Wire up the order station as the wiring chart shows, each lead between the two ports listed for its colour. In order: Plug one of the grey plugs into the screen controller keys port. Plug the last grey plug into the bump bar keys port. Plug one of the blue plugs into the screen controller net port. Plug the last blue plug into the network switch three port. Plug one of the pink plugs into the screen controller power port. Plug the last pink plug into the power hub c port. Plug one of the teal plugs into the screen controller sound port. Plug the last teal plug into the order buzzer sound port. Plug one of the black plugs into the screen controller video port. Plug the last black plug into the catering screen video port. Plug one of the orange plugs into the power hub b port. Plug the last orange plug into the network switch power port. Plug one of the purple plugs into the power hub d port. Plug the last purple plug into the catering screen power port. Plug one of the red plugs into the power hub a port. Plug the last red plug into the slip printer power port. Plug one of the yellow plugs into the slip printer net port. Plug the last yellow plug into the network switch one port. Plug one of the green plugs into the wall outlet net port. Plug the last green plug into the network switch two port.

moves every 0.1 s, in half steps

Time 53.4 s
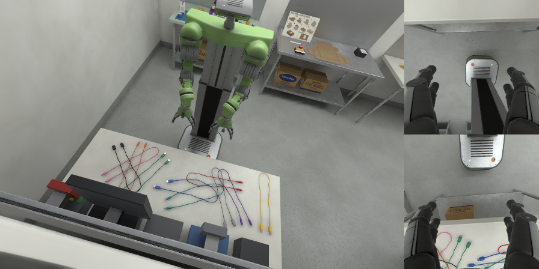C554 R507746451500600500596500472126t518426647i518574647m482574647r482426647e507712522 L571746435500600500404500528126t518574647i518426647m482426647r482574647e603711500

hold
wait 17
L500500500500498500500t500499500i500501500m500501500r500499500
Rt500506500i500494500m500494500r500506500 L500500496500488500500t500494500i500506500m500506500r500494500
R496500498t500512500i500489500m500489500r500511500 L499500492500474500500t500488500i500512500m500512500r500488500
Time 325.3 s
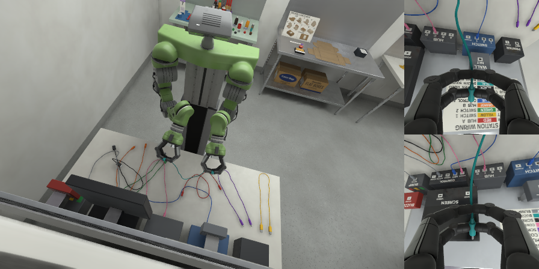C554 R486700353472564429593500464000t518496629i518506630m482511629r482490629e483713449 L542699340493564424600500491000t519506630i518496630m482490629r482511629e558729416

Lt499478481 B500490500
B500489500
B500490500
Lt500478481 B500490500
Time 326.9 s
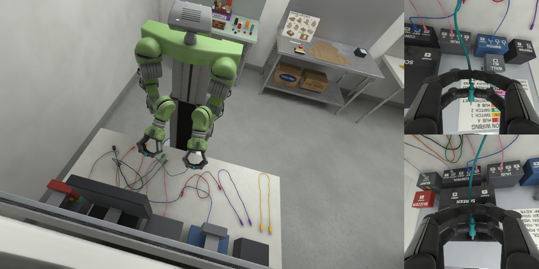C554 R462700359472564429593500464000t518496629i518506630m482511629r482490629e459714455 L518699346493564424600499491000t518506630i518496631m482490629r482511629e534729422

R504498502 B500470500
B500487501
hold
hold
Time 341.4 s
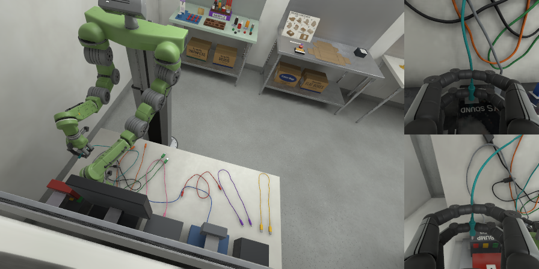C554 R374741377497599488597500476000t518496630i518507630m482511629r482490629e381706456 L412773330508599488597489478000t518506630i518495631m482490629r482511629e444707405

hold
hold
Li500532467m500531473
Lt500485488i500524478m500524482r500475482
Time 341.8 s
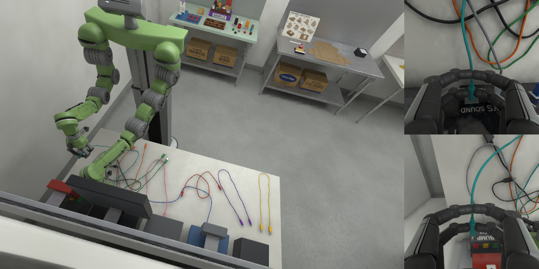C554 R374741377497599488597500476000t518496630i518507630m482511629r482490629e381706456 L412773330508599488597489479000t518506630i518495631m482490629r482511629e444707405

Lt500499496i500505493m500508495r500491495
Lt500510501i500489499m500495501r500505501
L502498498t500511501i500487500m500493501r500507501
Lt500511502i500486501m500493501r500507501
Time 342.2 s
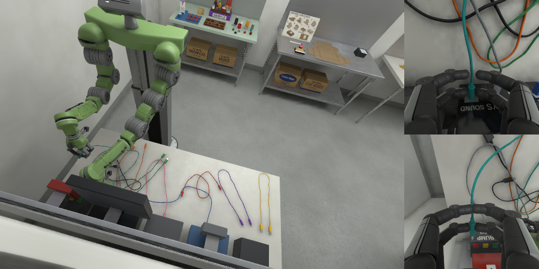C554 R374741377497599488597500476000t518496630i518507630m482511629r482490629e381706456 L412773330508599488597489479013t518515630i518486630m482485630r482514630e444707405

Lt500505501i500492501r500507501
Lt500501500i500498500m500498500
Lt500499500i500501500m500501500
L503494506m500501500r500504501
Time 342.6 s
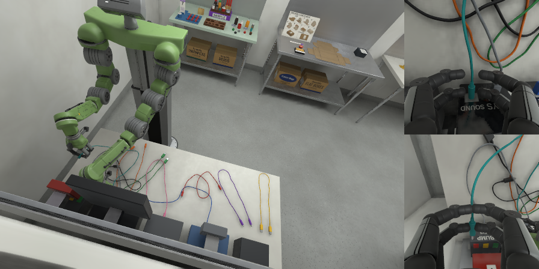C554 R374741377497599488597500476000t518496630i518507630m482511629r482490629e381706456 L412773330508599488597489479020t518518631i518482630m482482630r482519630e444707405

L505488509t500499500r500502501
L505474513r500500501
L510464521r500497500
L532460542502500502500
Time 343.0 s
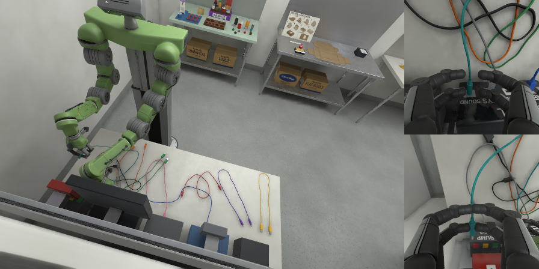C554 R374741377497599488597500476000t518496630i518507630m482511629r482490629e381706456 L413767333508599488597490479019t518517631i518482630m482483630r482519631e445710408

R502496502 L558464561502502504500
R509490489 L574468573501502506500
R519482470 L584470580503500506500
R533470439502500500500 L587472582503500506500
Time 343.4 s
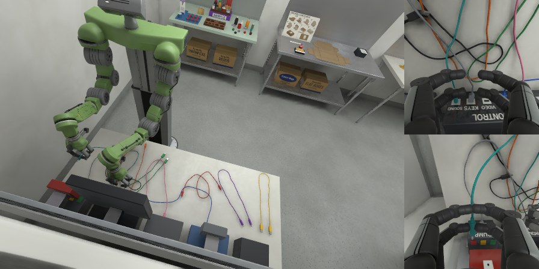C554 R376739372497599488597500476000t518496630i518507630m482511629r482490629e381705453 L429760348503599488597495478019t518517631i518482630m482483630r482518631e456724420

R542460416504498500500 L586474578504502504500
R536468407504498498500 L580476573504502504500
R522488412506500497500 L573478566506500505500
R502508428508500497500 L555482552
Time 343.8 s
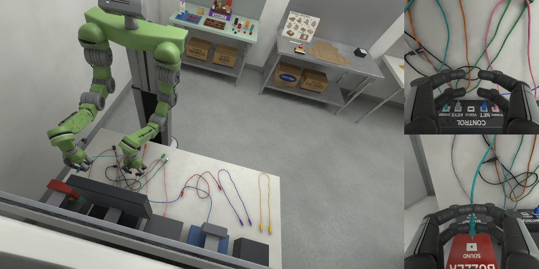C554 R382734353498600494597501477000t518496630i518507630m482511629r482490629e383695434 L444755363498599489597499477019t518517631i518482630m482483630r482518631e467729433

R490516445506500497500 L534488536504500500500
R488518462504500498500e493496469 L516494518e510480517
R491512477502500498500e495490469
R495506489e496492483
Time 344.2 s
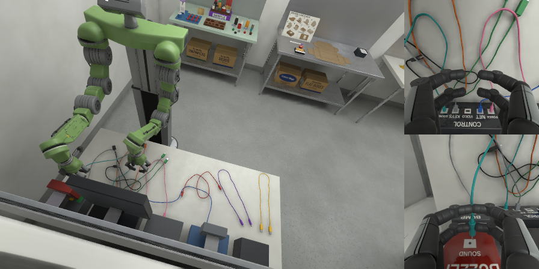C554 R380737346500600499597500477000t518496630i518507630m482511629r482490629e382690423 L447754366498599490597500477019t518517631i518482630m482483630r482518631e470726439

Re498498496 L500502502500500500500
R502500504
L502498504
hold
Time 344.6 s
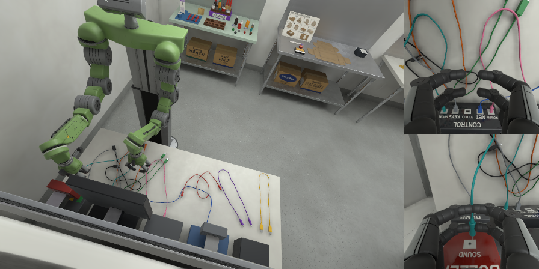C554 R381738346500600498597500477000t518496630i518507630m482511629r482490629e382690423 L448755366498599490597500477019t518517631i518482630m482483630r482518631e470726439

hold
hold
L498498502
R498498504 L498498502
hold
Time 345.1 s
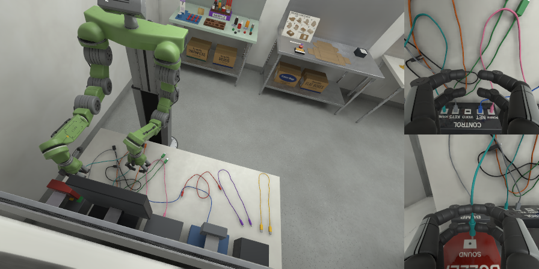C554 R380738346500600498597500477000t518496630i518507630m482511629r482490629e382690423 L447755366498599490597500477019t518517631i518482630m482483630r482518631e470726439

hold
hold
R498498500
R496500498
R492500495502500500500
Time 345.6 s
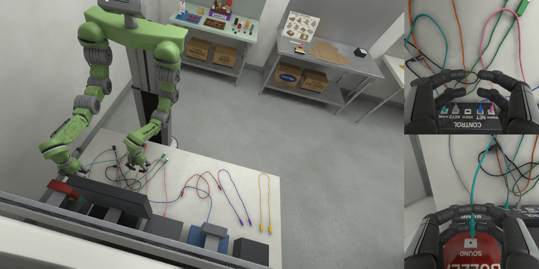C554 R380738345500600498597500477000t518496630i518507630m482511629r482490629e382690422 L447755366498599490597500477019t518517631i518482630m482483630r482518631e470726439

R491500493
R491498491
R493498491
R495498491
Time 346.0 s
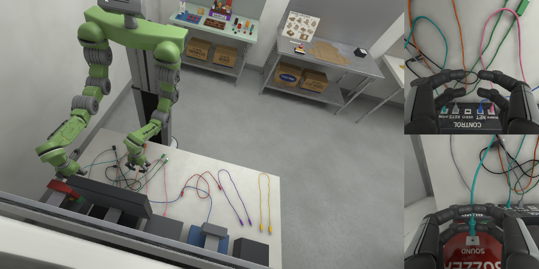C554 R378738343499600499597500477000t518496630i518507630m482511629r482490629e381688420 L447755366498599490597500477019t518517631i518482630m482483630r482518631e470726439

R497498492
R497500490498500500500
R496498485
R494498483496500500500
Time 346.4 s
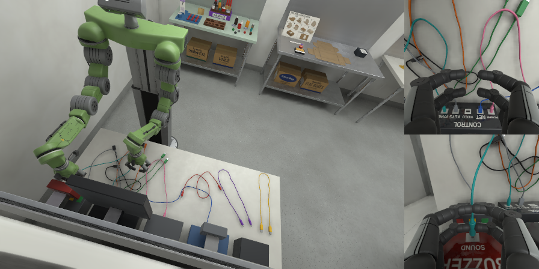C554 R378738341500600499597500477000t518496630i518507630m482511629r482490629e381687418 L447754366498599490597500477019t518517631i518482630m482483630r482518631e470726439

R494498483
R492496481
R491496477
R492498479500500502500
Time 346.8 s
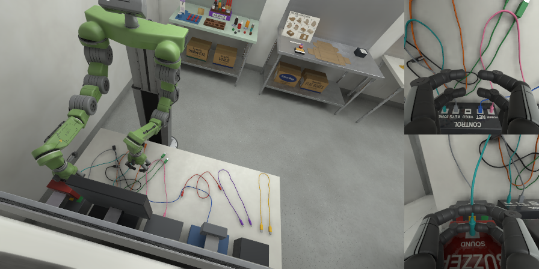C554 R378738339500600498597499477000t518496630i518507630m482511629r482490629e380685416 L447754367498599490597500477019t518517631i518482630m482483630r482518631e470726438

R492498483
R492498481 L498502496
R492498483
R495498491
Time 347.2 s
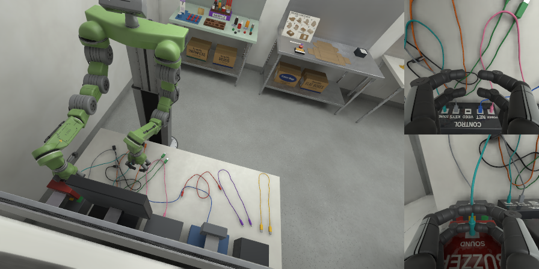C554 R378738339500600498597500477000t518496630i518507630m482511629r482490629e380685415 L447754367498599490597500477019t518517631i518482630m482483630r482518631e470726438

R496498500
R498498500m500468473
R498498500
hold
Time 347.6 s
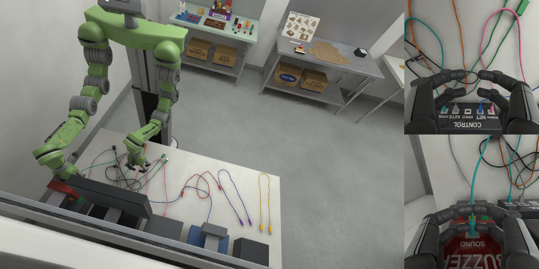C554 R378738339499600497597500477000t518496630i518507630m482511629r482490629e381686417 L447755366498599490597500477019t518517631i518482630m482483630r482518631e470726438

hold
Ri500467469r500532473
Rt500514487i500475479m500475482r500525482
Rt500499496i500493493m500491495r500508495
Rt500488501i500509500m500504501r500494501
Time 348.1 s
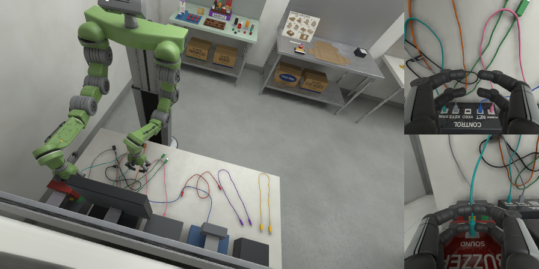C554 R378738339499600497597500477000t518494630i518506630m482511629r482490629e381686417 L447754366498599490597500477019t518517631i518482630m482483630r482518631e470726438

Rt501488501i500512500m500507501r500492501
Rt501489502i500513501m500507501r500492501
Rt500496501i500507501m500505501r500495501
Ri500502500m500501500r500499500
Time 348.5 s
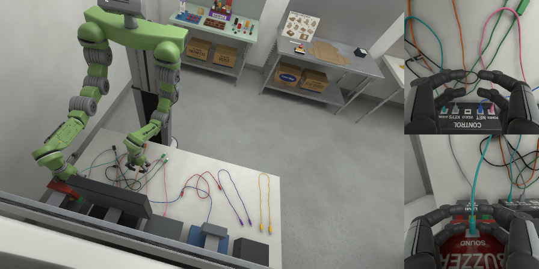C554 R377738338499600498597500477021t519482631i518518630m482518630r482482630e381686416 L447755366498599490597500477019t518517631i518482630m482483630r482518631e470726438

Ri500499500r500501500
R501490508t500501500m500499500
R501484510
R502474514
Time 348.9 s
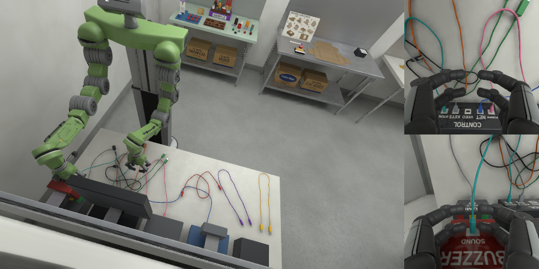C554 R377736339499600497597500477019t518483631i518518630m482517630r482483630e381686417 L447755366498599490597500477019t518517631i518482630m482483630r482518631e470726439

R507466527 L500498504
R515470560 L501498508
R521482597 L503496510498500500500
R525496619 L505494513
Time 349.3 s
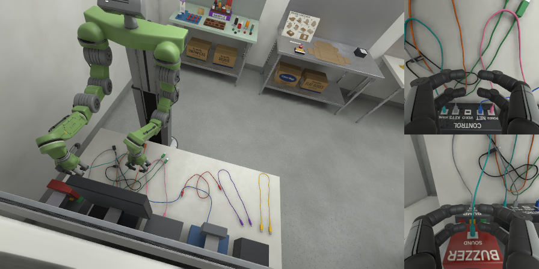C554 R380731350499600497597500477018t518483631i518517630m482517630r482483630e382690427 L447755367498599490597500477019t518517631i518482630m482483630r482518631e470726440

R521504621502496500500 L504494515496500502500
R505514603504476502500 L504496517
R489524581506450505500 L502496514496500500500
R475532560505432509500 L503496512
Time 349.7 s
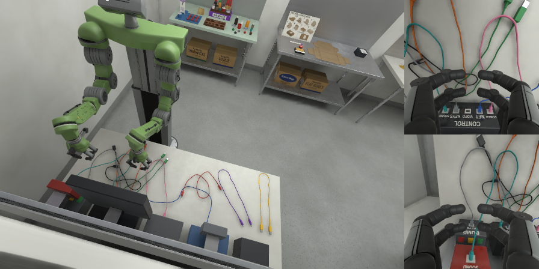C554 R381733372498600496600502494018t518483631i518517630m482517630r482483630e383696447 L448754370497599487597500477019t518517631i518482630m482483630r482518631e471727443

R468536549503420510500e494532550 L504496515498500500500
R463538546501416510500 L504494517496500502500
R459540546499416510500 L504496517
R457538545495416509500 L504496517498500502500
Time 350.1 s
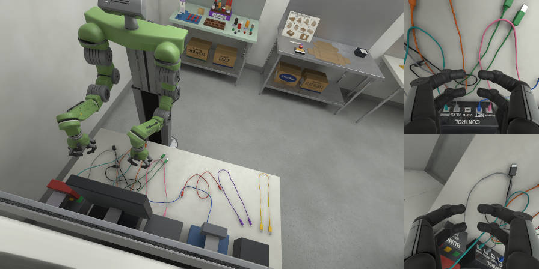C554 R373742381494600494586509551018t518483631i518517630m482517630r482483630e381703459 L449753372497599485597500477019t518517631i518482630m482483630r482518631e472729446

R457540545495416508500e490568551 L504496515e509472527
R459538542495420508500e491572545 L503496512498498500500e509468525
R464534538493428507500e495546548 L501498508e506484517
R473526529496446504500e498520540 L501500506498500500500e503500506
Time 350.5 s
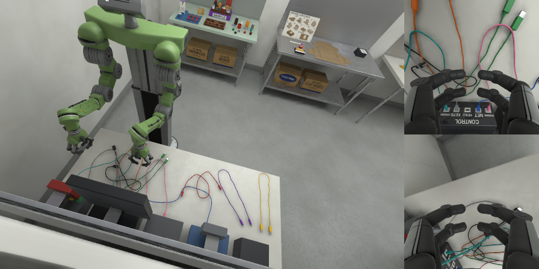C554 R365750389494599485543516589018t518483631i518517630m482517630r482483630e380714470 L450753375497599484597500478019t518517631i518482630m482483630r482518631e474725450

R482514518496466502500e497508524 L502498504e502500502
R491506507498484502500e499502510 Le500502500
R498502504500494502500
R502500502
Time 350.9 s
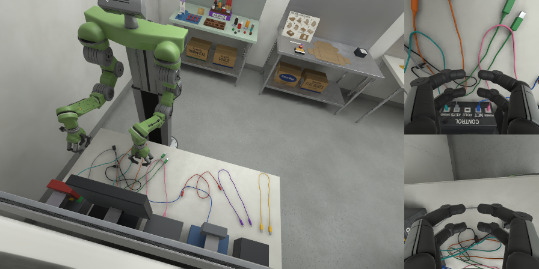C554 R362752391496598483528517595018t518483631i518517630m482517630r482483630e380715473 L450752375496599483597500477019t518517631i518482630m482483630r482518631e474725451

L502498502
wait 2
Lt500502502i500498503m500498502r500502502
Lt500514511i500487512m500486511r500513511
Lt500532517i500466518m500466518r500534518
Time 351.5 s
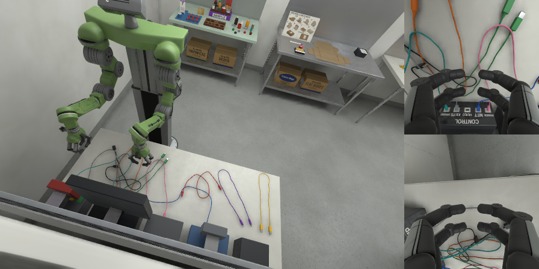C554 R362752391496598483528517595018t518483631i518517630m482517630r482483630e380715473 L450752375496599483597500477026t518521634i518479634m482480634r482521634e474725451

Lt500546514i500457514m500456514r500544514
Lt501541505i500461505m500461506r500539505
Lt501526499i500473499m500473499r500527499
Li500486498m500486498r500514498
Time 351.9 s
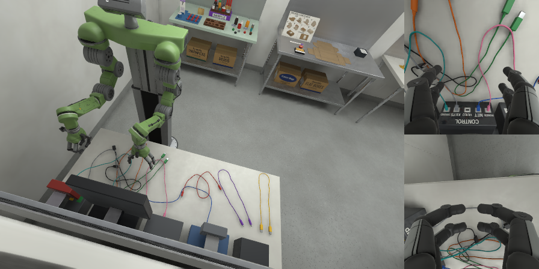C554 R362752391496598483528517595018t518483631i518517630m482517630r482483630e380715473 L450752375496599483597500477122t519570648i518432648m482432648r482568648e474725451

Lt500504499
hold
R500498502500502500500t500494499i500506500m500506500r500494500 L496500504500506500500t500490500i500505500m500505500r500495500
R498498504500508500500t500494499 L487502509500516500500t500487500i500511500m500511500r500489500
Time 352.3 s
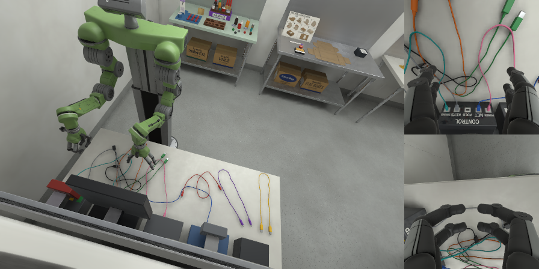C554 R362752391496599483528517594020t518482631i518518630m482518630r482482630e380715473 L450752375496599484597500476126t519572647i518427647m482428647r482573647e474725451

R493498507500516498500t500495500i500505500 L474504519502536500500i500511499m500511499r500489499
R487498511502524498500 L456506529504558498500t500493499i500510499m500510499r500490499
R480496514504534498500 L444510536504574496500t500495499i500510499m500510499r500490499
R476494515504546496500 L437510539504582496500t500495500i500511500m500512500r500489500
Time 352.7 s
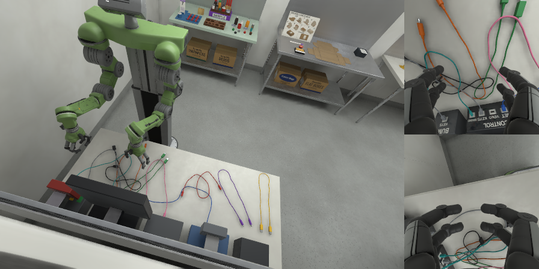C554 R360751393494599486544515588030t518477631i518523630m482523630r482477630e379715473 L441754380492599488581499441101t519558646i518442647m482442646r482558647e473724453

R472494517505552494500 L435510541504584496500t500495500i500512500m500512500r500488500
R472494517505554494500 L435512543504586496500t500493500i500512500m500513500r500488500
R472494519502554496500 L435512541504586496500t500493500i500512500m500512500r500488500
R472496519502554496500 L435510541502586496500t500492500i500512500m500512500r500488500
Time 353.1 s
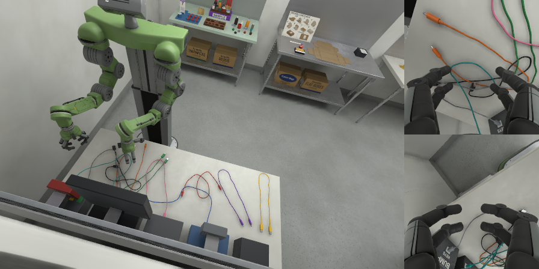C554 R354750397494599491575511565030t518477631i518523630m482523630r482477630e378715472 L427757389491600497531500405079t519551646i518456647m482457646r482544647e470721453

R472496519503554494500 L435510541500586496500t500492500i500512500m500512500r500488500
R472494519503554492500 L435512543501586494500t500491500i500512500m500512500r500488500
R472494519501554494500 L433512543498586496500t500491500i500512500m500512500r500488500
R472494519501554494500 L433510541498586496500t500489500i500505500m500505500r500495500
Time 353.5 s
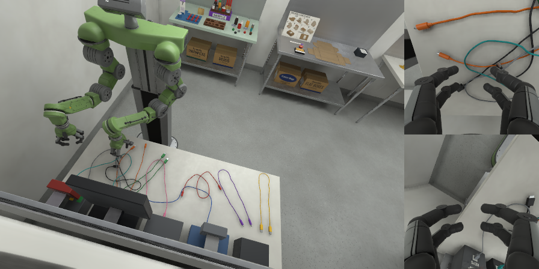C554 R347750400495600494595506530030t518477631i518523630m482523630r482477630e376715471 L413759398495600502468500405055t519540646i518470647m482470647r482530647e465717452

R472494519501554494500e494502497 L435510541498584496500t500488500i500505500m500505500r500495500e472480499
R472494519499552494500e490498499 L437510541496584498500t500488500i500503500m500502500r500497500e484488498
R474494517499548494500e494500501 L448522536496572500500t500496499i500509498m500509498r500491498e477496504
R480496516498540496500e492500499 L465536524498548500500t500484495i500527490m500526490r500473490
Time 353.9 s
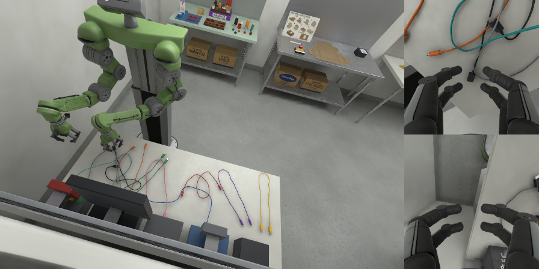C554 R341749404498600495600501493030t518477631i518523630m482523630r482477630e374715472 L400763406500600501421501439036t519527646i518475646m482476646r482525646e459715452

R487496511500530498500e496498500 L485540512500522500500t500499500i500501500m500501500r500499500
R493498507500520498500e498496500 L497532506t500489498i500510497m500510497r500490497
R496496504500510500500e498496500 L502516502500502502500t500505503i500485505m500485505r500515505
R500498504500504500500e500498498 L502506500r500510503
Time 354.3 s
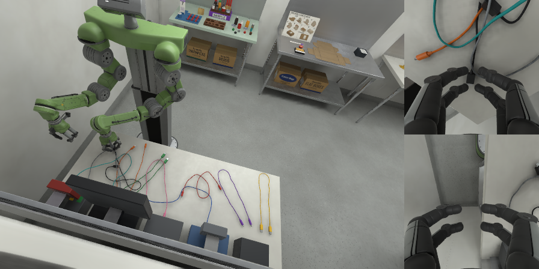C554 R339748405499600495597500476030t518477631i518523630m482523630r482477630e373714472 L397770407500600501414501448017t519519645i518486644m482486644r482514644e458718452

Re500498498 Li500489503
hold
hold
hold
R502498500
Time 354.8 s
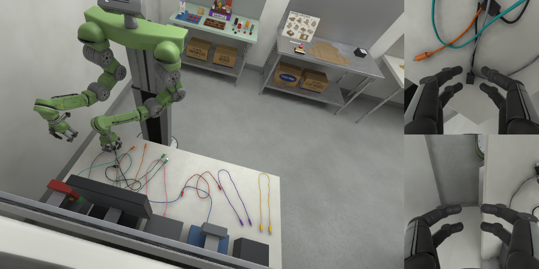C554 R339749406499600495597500476030t518477631i518523630m482523630r482477630e373714472 L397770407500600501414501448033t519525647i518475647m482475647r482524647e458718452

R504498500 L504498502
hold
hold
hold
L500502504492502495500
